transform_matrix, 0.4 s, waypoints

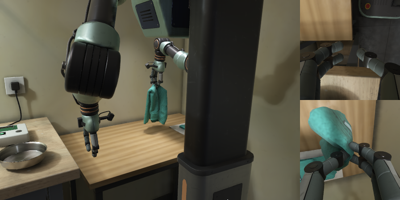R 602 -181 277, 24 2 -97, 97 9 24, 0, tips 0 -8 145, 12 5 148, -12 4 147. L 209 277 142, 14 -5 -99, -99 1 -14, 22, tips 0 20 145, 12 -19 147, -12 -19 146. Base. Camera -580 445 520, 87 -43 -24, -44 -90 1
right matrix: -0.091 0.967 0.239 0.602 0.996 0.088 0.023 -0.181 0.001 0.240 -0.971 0.277; gripper: 0.000; thumb: 0.000 -0.008 0.145; index: 0.012 0.005 0.148; middle: -0.012 0.004 0.147
left matrix: -0.013 -0.990 0.137 0.209 -0.998 0.005 -0.055 0.277 0.054 -0.138 -0.989 0.142; gripper: 0.022; thumb: 0.000 0.020 0.145; index: 0.012 -0.019 0.147; middle: -0.012 -0.019 0.146
base: 0.000 0.000 0.000

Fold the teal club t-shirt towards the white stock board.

right matrix: -0.091 0.967 0.239 0.602 0.996 0.088 0.023 -0.182 0.001 0.240 -0.971 0.278; thumb: 0.000 0.019 0.127; index: 0.012 -0.020 0.134; middle: -0.012 -0.017 0.134
left gripper: 0.023; thumb: 0.000 0.021 0.145; index: 0.012 -0.020 0.147
